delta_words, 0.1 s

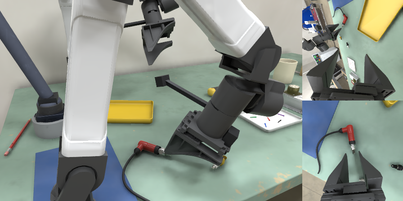R 45 286 393, -35 92 18, 46 1 89, 34. L -5 151 672, 23 70 -68, 1 70 72, 75. Camera 1124, 0 41 91, 100 0 0

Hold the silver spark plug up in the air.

R away 1 tipaway 0 open 1 L right 1 up 4 near 15 tipnear 2 cw 4
